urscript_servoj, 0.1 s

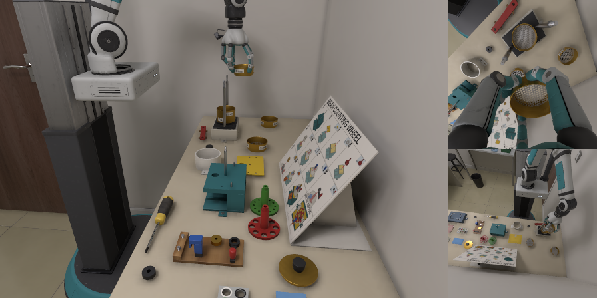R joints -25 13 114 0 53 28, 484 198 311, 1 0 -100, 100 -4 1, 88, tips 0 -14 146, 23 -8 147, 42 57 146, -42 57 146, -23 -8 147. Torso joints 730. Base. Camera 517 -1007 525, -6 90 -44, 100 6 -1
servoj([-0.4366, 0.2229, 1.9854, -0.0044, 0.9241, 0.4839])
rq_move(114)
set_thumb([0.000, -0.014, 0.146])
set_index([0.023, -0.008, 0.147])
set_middle([0.042, 0.057, 0.146])
set_ring([-0.042, 0.057, 0.146])
set_little([-0.023, -0.008, 0.147])
set_torso([0.730])
set_base([0.000, 0.000, 0.0000])

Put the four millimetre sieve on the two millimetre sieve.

servoj([-0.5244, 0.1600, 2.0646, 0.0008, 0.9111, 0.5680])
rq_move(137)
set_thumb([0.000, -0.010, 0.144])
set_index([0.020, -0.005, 0.146])
set_middle([0.033, 0.049, 0.146])
set_ring([-0.032, 0.048, 0.146])
set_little([-0.020, -0.004, 0.145])
set_base([0.000, 0.000, -0.0001])
